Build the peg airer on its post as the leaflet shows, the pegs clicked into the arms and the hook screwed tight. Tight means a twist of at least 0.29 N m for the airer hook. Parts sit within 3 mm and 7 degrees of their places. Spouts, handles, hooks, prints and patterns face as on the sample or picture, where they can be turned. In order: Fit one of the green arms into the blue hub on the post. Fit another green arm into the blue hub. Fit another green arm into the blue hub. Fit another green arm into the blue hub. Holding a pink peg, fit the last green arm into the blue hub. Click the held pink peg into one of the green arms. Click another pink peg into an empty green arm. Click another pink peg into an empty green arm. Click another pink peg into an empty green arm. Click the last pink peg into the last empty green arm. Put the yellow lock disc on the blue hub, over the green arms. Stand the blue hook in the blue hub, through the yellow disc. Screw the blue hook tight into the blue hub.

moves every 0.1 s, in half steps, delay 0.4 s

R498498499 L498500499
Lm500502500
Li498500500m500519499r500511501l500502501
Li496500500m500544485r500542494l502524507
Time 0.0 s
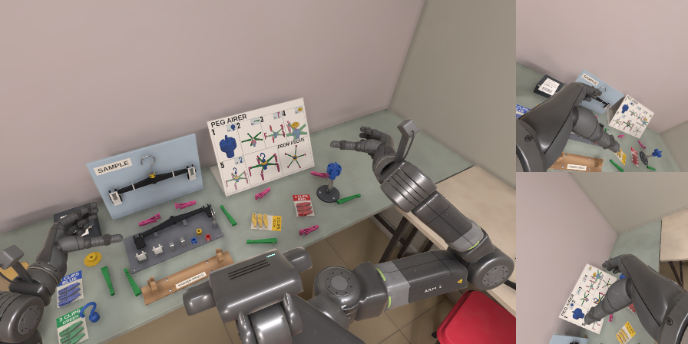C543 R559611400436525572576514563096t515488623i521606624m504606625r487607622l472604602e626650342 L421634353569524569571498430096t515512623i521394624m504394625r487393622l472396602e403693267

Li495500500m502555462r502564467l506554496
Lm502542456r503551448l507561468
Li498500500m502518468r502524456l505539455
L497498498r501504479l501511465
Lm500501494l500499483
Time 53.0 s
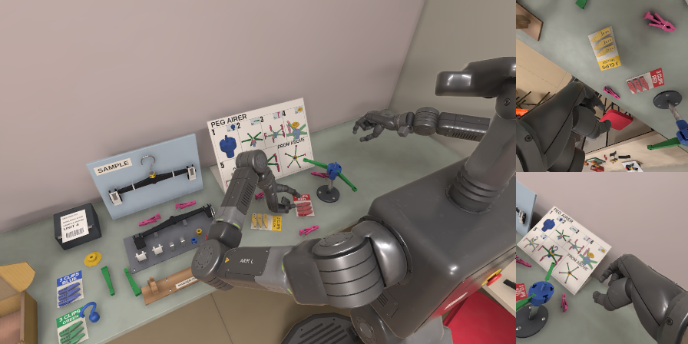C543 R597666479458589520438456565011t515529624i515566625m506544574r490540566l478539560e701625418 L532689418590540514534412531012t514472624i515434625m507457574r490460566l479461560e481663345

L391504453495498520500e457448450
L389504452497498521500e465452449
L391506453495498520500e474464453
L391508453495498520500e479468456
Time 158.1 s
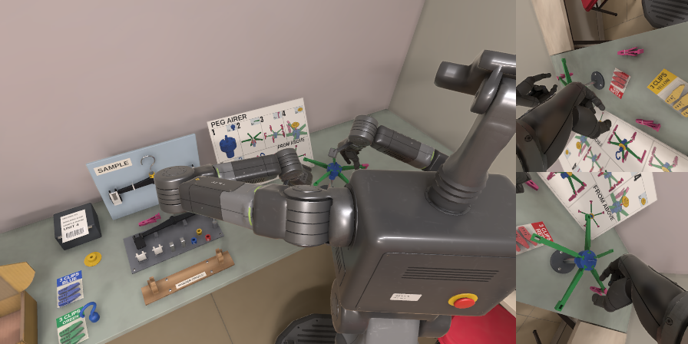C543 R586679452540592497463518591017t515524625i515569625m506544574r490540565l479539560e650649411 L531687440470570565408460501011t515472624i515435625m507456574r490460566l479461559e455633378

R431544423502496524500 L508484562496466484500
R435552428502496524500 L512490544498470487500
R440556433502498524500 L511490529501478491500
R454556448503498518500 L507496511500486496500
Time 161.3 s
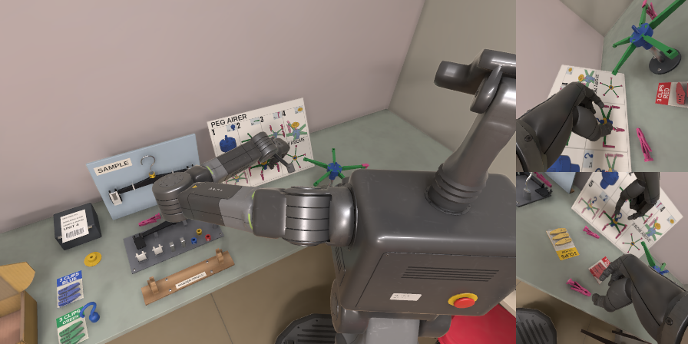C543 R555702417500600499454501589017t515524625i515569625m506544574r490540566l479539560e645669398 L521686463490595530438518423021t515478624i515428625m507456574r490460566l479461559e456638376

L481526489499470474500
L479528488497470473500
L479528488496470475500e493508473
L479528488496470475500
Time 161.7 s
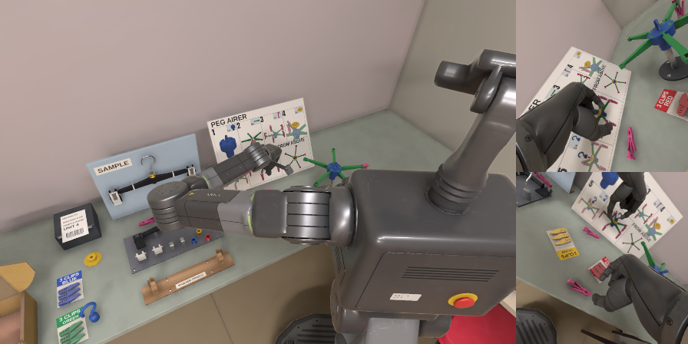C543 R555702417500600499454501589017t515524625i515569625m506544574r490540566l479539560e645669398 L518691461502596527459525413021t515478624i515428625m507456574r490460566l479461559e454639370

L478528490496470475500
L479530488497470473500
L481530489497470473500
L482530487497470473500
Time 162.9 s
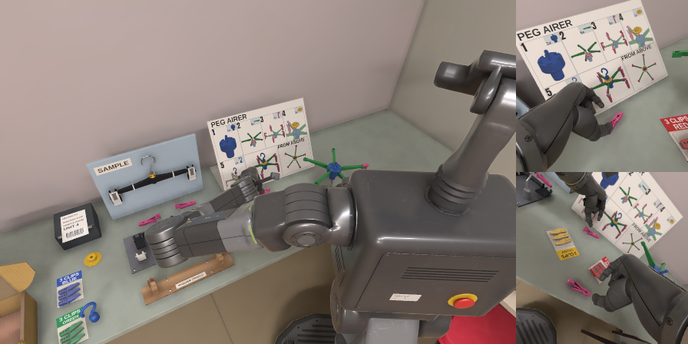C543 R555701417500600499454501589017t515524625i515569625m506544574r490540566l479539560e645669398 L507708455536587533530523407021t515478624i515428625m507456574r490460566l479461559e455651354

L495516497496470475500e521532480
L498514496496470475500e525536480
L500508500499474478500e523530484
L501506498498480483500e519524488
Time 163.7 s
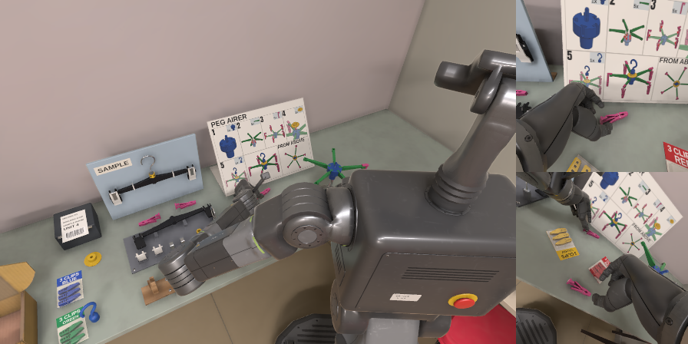C543 R555701417500600499454501589017t515524625i515569625m506544574r490540566l479539560e645669398 L504715453548574547568503427021t515478624i515428625m507456574r490460566l479461559e462664344

hold
hold
hold
hold
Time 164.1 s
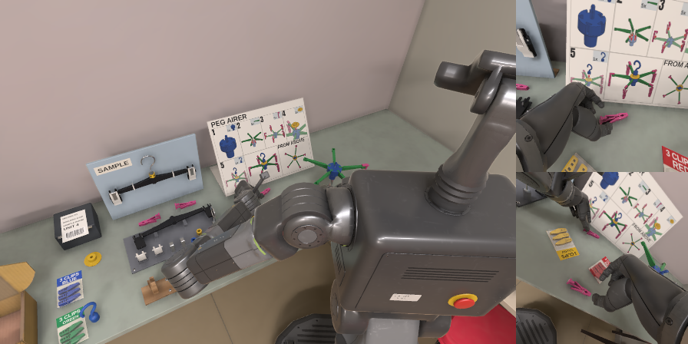C543 R555701417500600499454501589017t515524625i515569625m506544574r490540566l479539560e645669398 L504716453548573548571500429021t515478624i515428625m507456574r490460566l479461559e464666343

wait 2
L506508506
L509518508
L513526510
L511524509
L511524509
L511520509
L508514507
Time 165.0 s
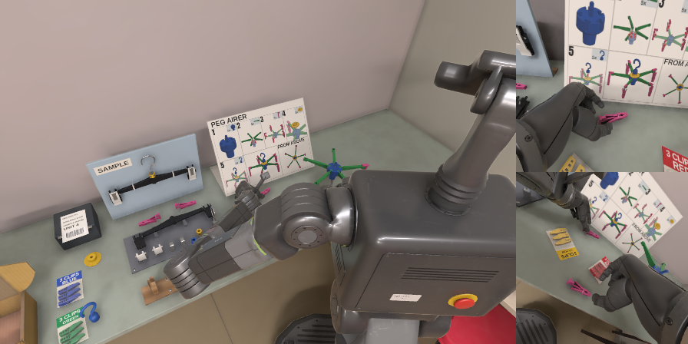C543 R555701417500600499454501589017t515524625i515569625m506544574r490540566l479539560e645669398 L505717454548573548570500429021t515478624i515428625m507456574r490460566l479461559e465668344

hold
hold
L503502499t499497500i500502500
Lt499495500i500504500
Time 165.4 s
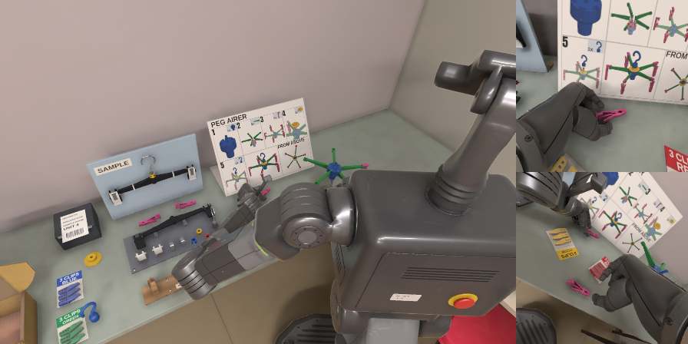C543 R555702417500600499454501589017t515524625i515569625m506544574r490540566l479539560e645669398 L507722456548573548570500429021t515478624i515428625m507456574r490460566l479461559e469672345

hold
Lt499495500i500504500
Lt499495500i500505500
hold
Lt499495500i500505500
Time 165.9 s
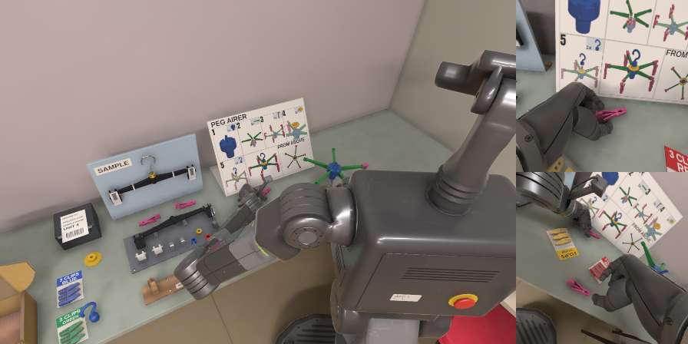C543 R555701417500600499454501589017t515524625i515569625m506544574r490540566l479539560e645669398 L507723457548573548570500429019t516477624i515429625m507456574r490460566l479461559e470672346

Lt498495500i500505500
Lt498495500i500505500
Lt499498499i500502499
Lt499494498i500506498
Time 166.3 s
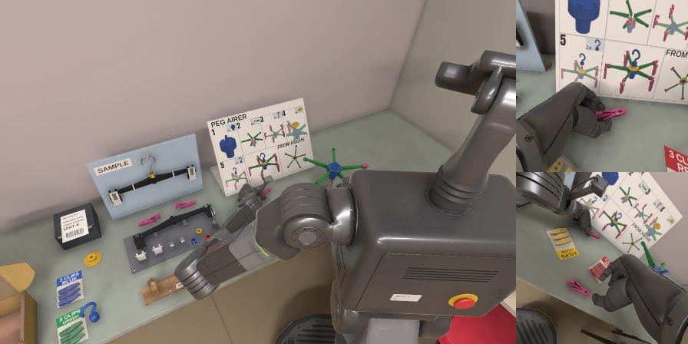C543 R555702417500600499454501589017t515524625i515569625m506544574r490540566l479539560e645669398 L507723457548573549570501429013t517472625i516433626m507456574r490460566l479461559e470673346

Lt499490497i501510497m500500497r500500497l500500498
Lt500488496i502512496l501500497
L501502498m500500497r500500497
Lm500500497r500500497l501499497
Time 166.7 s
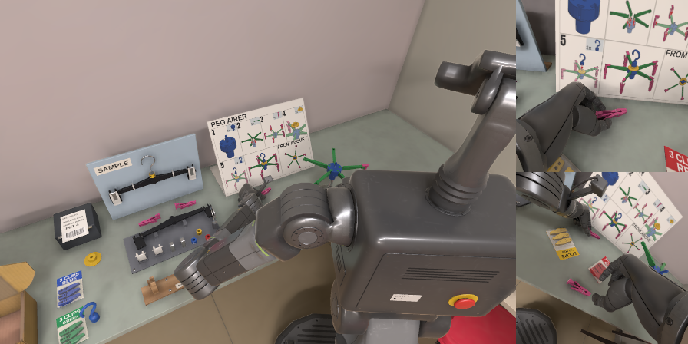C543 R555701417500600499454501589017t515524625i515569625m506544574r490540566l479539560e645669398 L507723457548573549570501429008t517469625i515436626m507456574r490460566l479461559e470673346

L501500498t499489497i501511497m500500497r500500497
L501496498m500500497r500500497l500500498
L501492498m500500497r500500497l500500498
L500486500
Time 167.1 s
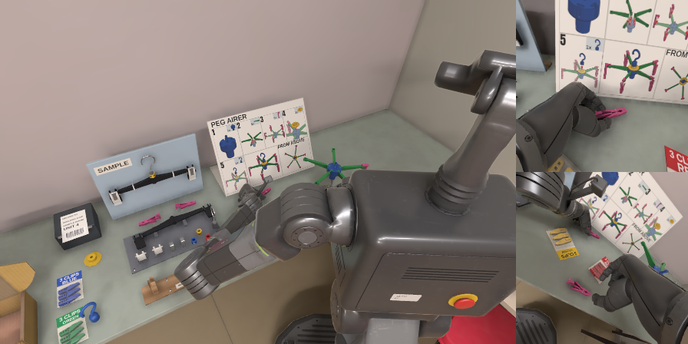C543 R555702417500600499454501589017t515524625i515569625m506544574r490540566l479539560e645669398 L507723457548573549570501429007t517468624i516437625m507456571r490460563l479461557e470673346

L502476501t500492498i501508498m500500497r500499498l500499498
L502470501500502500500t501495499i501505499
L503470499m500500499r499498500l500499500
L502474501m500500501
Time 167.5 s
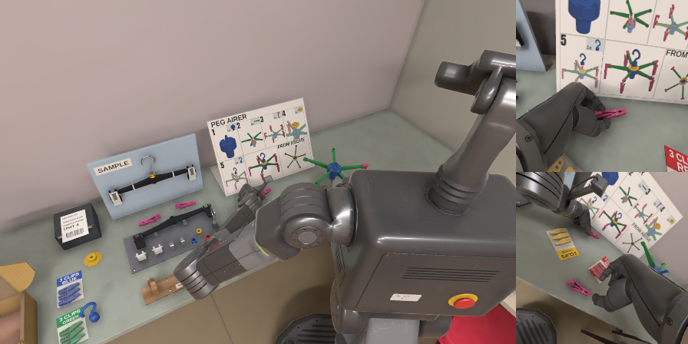C543 R555702417500600499454501589017t515524625i515569625m506544574r490540566l479539560e645669398 L507722456548573548570500429007t516468624i515437625m507456567r490460559l479460554e470672345

L503480499l500500501
L502488501
hold
hold
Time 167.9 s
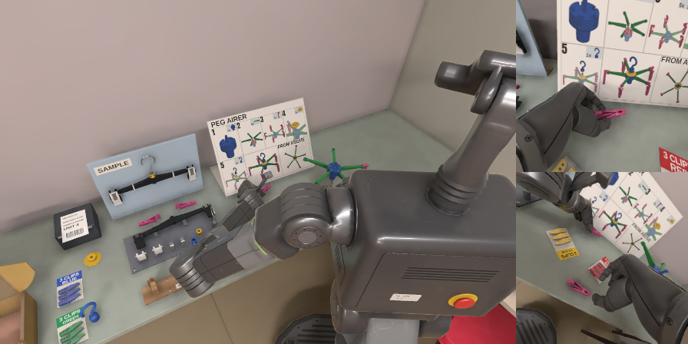C543 R555701417500600499454501589017t515524625i515569625m506544574r490540566l479539560e645669398 L507718457549573548570500429008t516469624i516437625m507456565r490459558l479459552e467670346

hold
R502520501 L503494499499504506500
R501542503e503508490 L503490502495510513500
R501560503500502500500e504514486 L504482505492518521500
R500558504502504501500e502514485 L506478510492522526500
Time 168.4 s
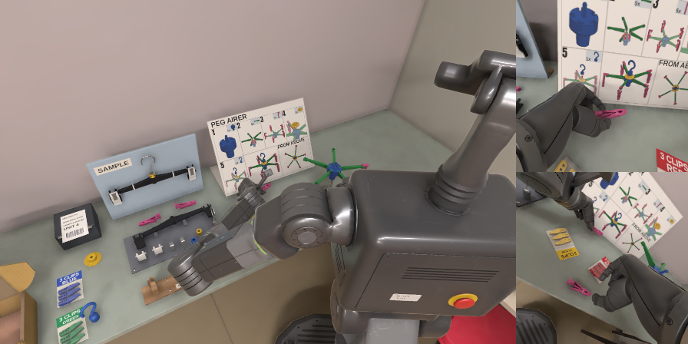C543 R555702417500600499454501589017t515524625i515569625m506544574r490540566l479539560e645669398 L507716457549573548570500428008t516469624i516437626m507456566r490458558l478459553e467669346

R501540503 L507478511492524530500
R502516501 L508478514492524530500
L510478515492524530500
L513478517492524530500
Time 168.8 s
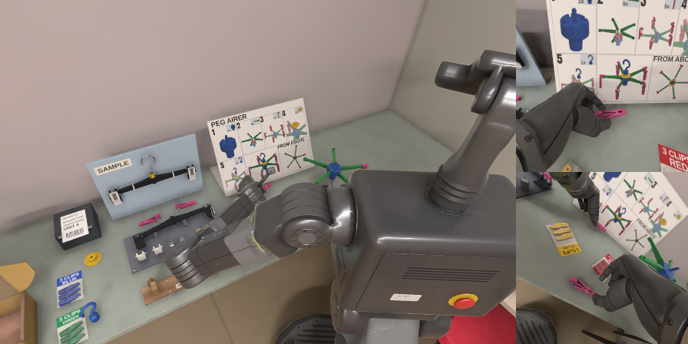C543 R555708418500600499454501589017t515524625i515569625m506544574r490540566l479539560e645670396 L507714457546578543565503424008t516469624i516437626m507456566r490458558l478459553e464666349

L517476519493524533500
L521478519493524533500
L525476521494524531500e509488549
L526476522494524531500
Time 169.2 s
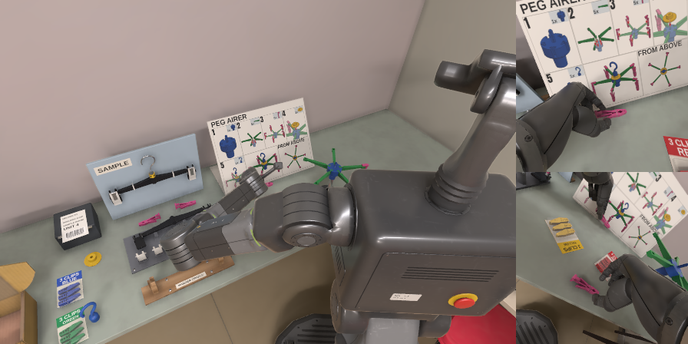C543 R555714418500600500455500589017t515524625i515569625m506544574r490540566l479539560e646672395 L508711459534589530549511413008t516469624i516437626m507456566r490458558l478459553e461660357

L528474523494522531500
L534474522494522531500
L539472520495524532500
L542472520495524532500
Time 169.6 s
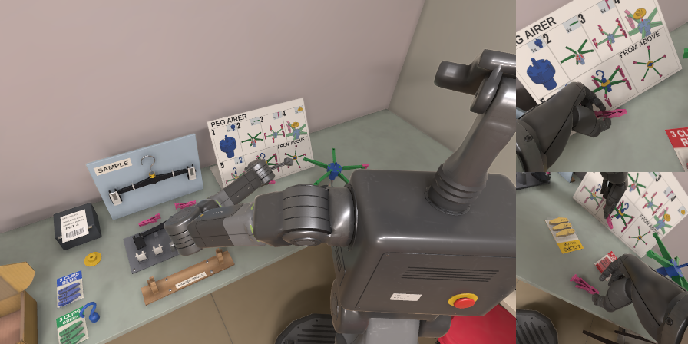C543 R555714418500600500455500589017t515524625i515569625m506544574r490540566l479539560e646672395 L511707463518596521531515406008t516469624i516437626m507456566r490458558l478459553e462658366

R501498498 L546472520495522532500
L549472519495522532500
L553470517497522533500
L556470514498522531500
